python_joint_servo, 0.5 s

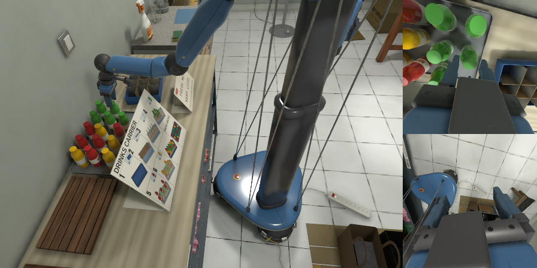R joints 49 4 110 0 -114 -49, 321 -495 975, 0 0 -100, 0 -100 0, 94. L joints 67 28 68 -1 -84 3, 300 735 932, 7 18 -98, 94 -35 0, 44. Torso joints 798. Base. Camera -736 491 1761, 64 -11 -76, -25 -96 -7
right.servo_j([0.859, 0.073, 1.916, -0.002, -1.989, -0.860])
right.gripper.move(0.094)
left.servo_j([1.166, 0.485, 1.182, -0.011, -1.472, 0.052])
left.gripper.move(0.044)
torso.move(0.798)
base.move(0.000, 0.000, 0.000)

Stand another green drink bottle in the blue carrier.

left.servo_j([1.168, 0.484, 1.138, -0.007, -1.423, 0.052])
left.gripper.move(0.032)
